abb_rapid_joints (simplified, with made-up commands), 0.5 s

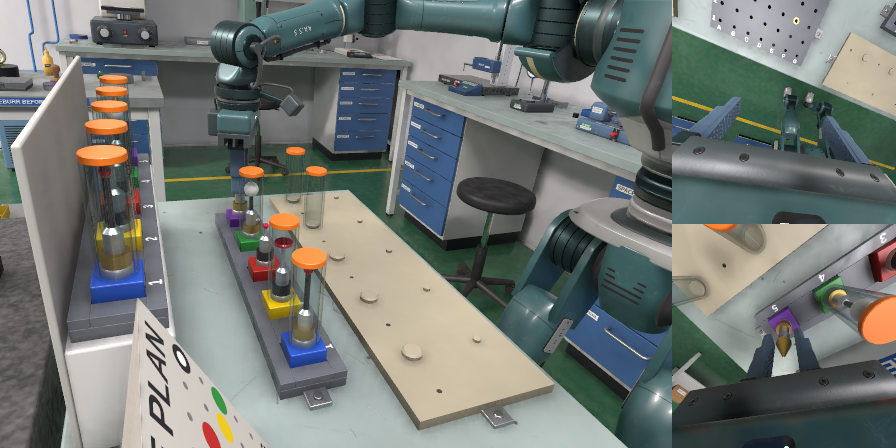R joints 90 51 -103 70 -85 78 47, 543 -381 941, -1 0 -100, 47 88 -1, 28. L joints -26 130 41 117 126 -81 47, 370 251 1159, 0 0 -100, 0 -100 0, 110. Torso joints 442. Base. Camera 794 304 1213, -49 -76 -42, -86 51 8
T_ROB_R: MoveAbsJ [90.0,50.8,-103.4,70.3,-85.3,78.0,47.2], v10, fine, tool0;
T_ROB_R: g_MoveTo 27.6;
T_ROB_L: MoveAbsJ [-25.6,130.2,41.0,116.7,125.7,-81.3,46.9], v10, fine, tool0;
T_ROB_L: g_MoveTo 110.0;
Set_torso [442.4];
Set_base [0.0,0.0,0.0];

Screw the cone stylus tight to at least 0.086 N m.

T_ROB_R: MoveAbsJ [89.8,51.2,-102.6,70.8,-85.9,78.2,-16.4], v10, fine, tool0;
T_ROB_L: MoveAbsJ [-25.5,130.3,41.1,116.6,125.8,-81.5,46.9], v10, fine, tool0;
Set_torso [441.3];
